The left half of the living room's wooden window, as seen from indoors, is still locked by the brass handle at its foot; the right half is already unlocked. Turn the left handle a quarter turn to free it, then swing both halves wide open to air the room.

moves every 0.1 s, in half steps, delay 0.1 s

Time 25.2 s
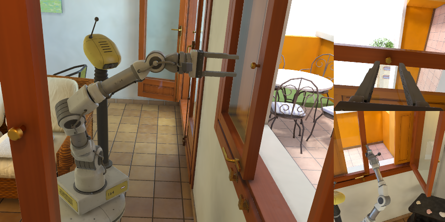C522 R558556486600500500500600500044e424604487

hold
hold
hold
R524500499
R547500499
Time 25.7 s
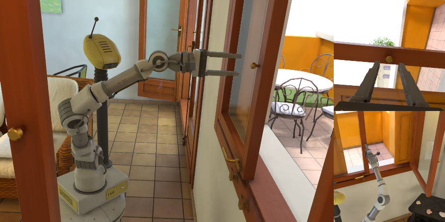C522 R560555487600500501500600500044e426604487

R562500502
R555498503500500500489
R544500501
R533500500
hold
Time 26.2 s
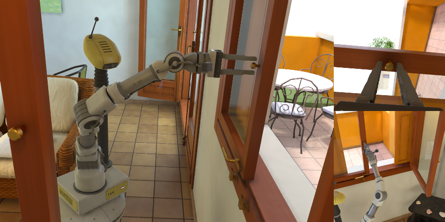C522 R572556487600501501499600500033e438605489

R504500499
hold
R500500500500500500467
hold
hold
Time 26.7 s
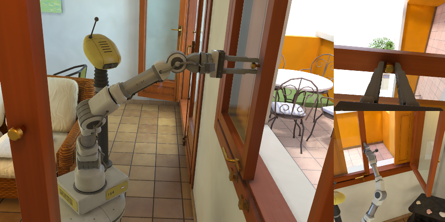C522 R573555487600500501500600500020e440605489

hold
R488500501500498500500
R468500502500494500500
R438502505500488500500
R413502509500484500500
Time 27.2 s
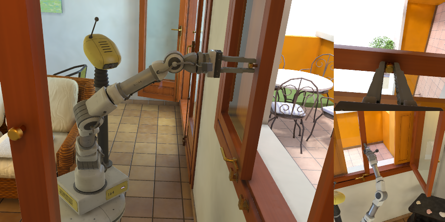C522 R570555487600500503500600500020e438605488

R395500515500480500500
R389500520500480500500
R387500527500478500500
R385500534500478500500
R385500538501478502500
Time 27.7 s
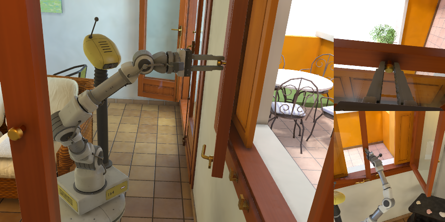C522 R544555492598500519500600499020e420612478

R388500544501476502500
R388500549500476500500e452542471
R391500555500476500500e458542475
R393500561500478500500e460536481
R395500564500476500500
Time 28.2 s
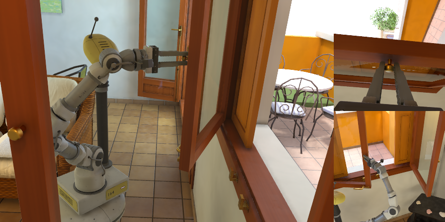C522 R517555502593500536500600500020e406621471

R397500570500476500500
R401500575500476500500
R410500573500478500500
R422500569500480500500
R442500555500484500500
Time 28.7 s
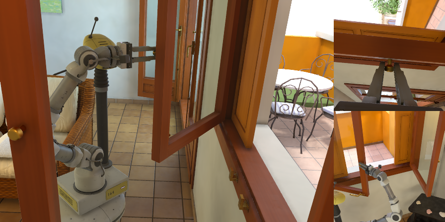C522 R493555518585500552501600500020e397628469

R462502542500488503500
R480500526
R491500515
R501500507500498500500
hold
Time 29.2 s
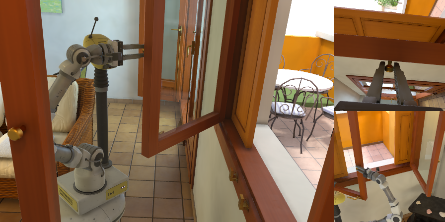C522 R485555525582500557500600500020e395629469

hold
R504500502500500500524
R499500498
R482500481500498500500
R464500460500496500500
R461500437500490500500e516530475
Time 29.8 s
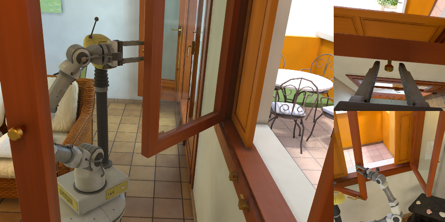C522 R484555524582500558500600500044e394630469

R470502422500486500500e535530470
R495502412501482502500e557524469
R520504416500478503500
R550504431498476501500
R568504447498476501500
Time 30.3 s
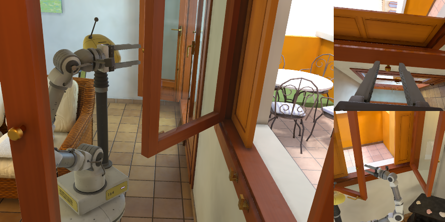C522 R480556506574500567499600500044e404636462

R576504487498478501500
R577504521498480501500
R561504552498486501500
R534500567500494500500
R498496562502500499500
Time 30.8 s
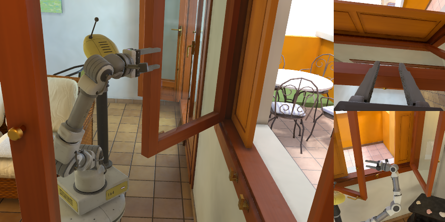C522 R496557504561502579499600498044e424634461

R470492549502504499500
R451490538503506498500
R443488544503506498500
R430486557503508498500e445498505
R423484567503508498500e436494512
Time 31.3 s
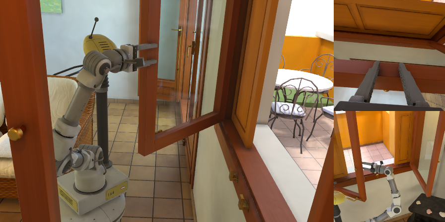C522 R492556516563501578500600500044e417633462

R416484581503508498500e428490518
R415484589505510496500e421486526
R420486593505510496500
R427488592505510496500
R440490585503508498500
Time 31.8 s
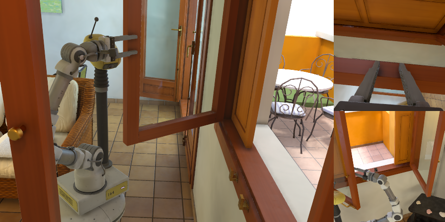C522 R471552536569496572503600503044e399631466

R447492579503508498500
R459494565
R468496553500504497500
R477498538
R484500528502502499500
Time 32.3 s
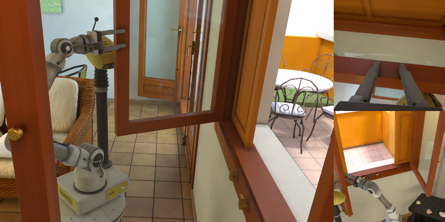C522 R460550554574494567505600504044e386627475

hold
R496500505
hold
hold
R489500466500500500503
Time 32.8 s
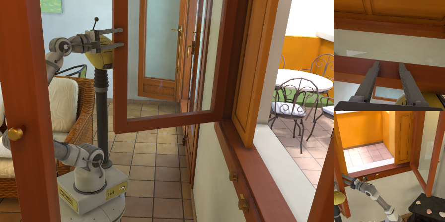C522 R457550557574493567505600505044e383626477

R474500431500500500522
R444496402500502500500
R423494405500502500521
R419494426
R438494452
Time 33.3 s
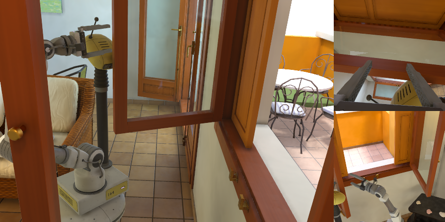C522 R446549540575492566506600505080e382633473

R465496481
hold
hold
R500500500
hold
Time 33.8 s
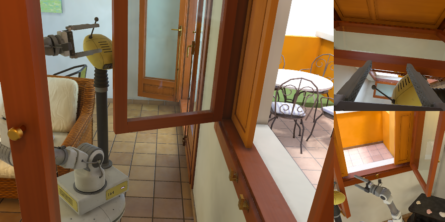C522 R440549536575492566505600505080e380635473

hold
hold
hold
hold
hold
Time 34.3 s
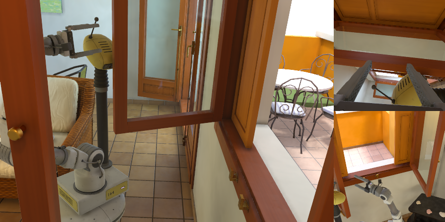C522 R439549536575493566505600505080e380635473

done
